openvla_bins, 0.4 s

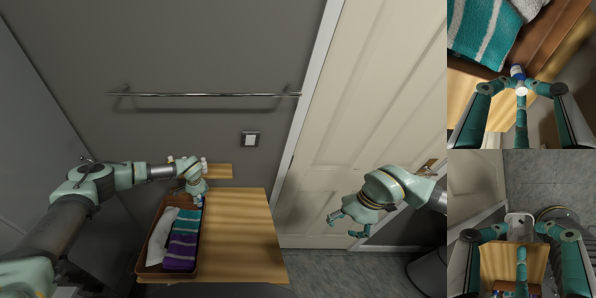R 423 266 533, 0 76 65, -51 56 -65, 51, tips 0 -34 147, 29 17 146, -29 17 147. L -124 234 737, 0 69 72, -86 -37 36, 18, tips 0 15 146, 15 -8 146, -16 -9 146. Base. Head 0 35. Camera 708, 0 -82 -58

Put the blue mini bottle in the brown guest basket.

128 128 128 128 128 128 93 128 128 128 128 128 128 128 128 128 129 131 130 128 128 128 4 128 128 128 128 128 128 128 128 128 128 128 128 128 128
